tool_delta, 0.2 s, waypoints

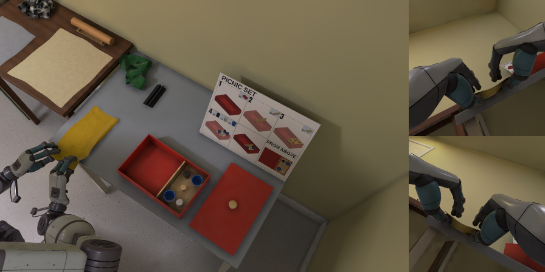R -529 1256 499, 21 37 90, 9 -93 36, 19, tips 21 35 154, 30 74 155, 6 75 155. L -602 1257 544, 75 38 54, -31 92 -23, 16, tips 22 -38 154, 30 -74 155, 6 -74 155. Base. Camera 1287, 1 90 45, 100 -1 0

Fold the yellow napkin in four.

R501496500500500500489t500507500i500493500m500495500 L500503500500500500490t500494500i500505500m500506500 B500500500
